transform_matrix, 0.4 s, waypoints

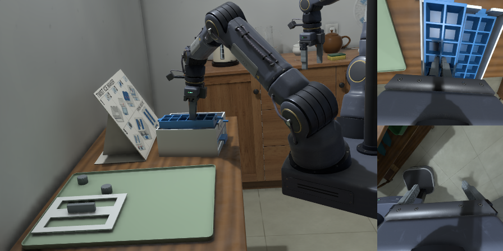R 347 -380 255, 0 0 -100, 0 -100 0, 110. L 598 49 134, 12 7 -99, 47 -88 0, 7. Base. Camera -455 1190 612, 65 -69 -31, -75 -66 -10
right matrix: 1.000 0.000 -0.002 0.347 0.000 -1.000 0.002 -0.380 -0.002 -0.002 -1.000 0.255; gripper: 0.110
left matrix: 0.874 0.471 0.124 0.598 0.465 -0.882 0.069 0.049 0.142 -0.003 -0.990 0.134; gripper: 0.007
base: 0.000 0.000 0.000

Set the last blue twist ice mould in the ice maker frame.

right matrix: 1.000 0.000 -0.001 0.347 0.000 -1.000 0.001 -0.380 -0.001 -0.001 -1.000 0.255
left matrix: 0.872 0.470 0.134 0.597 0.465 -0.883 0.070 0.049 0.151 0.001 -0.989 0.107; gripper: 0.000
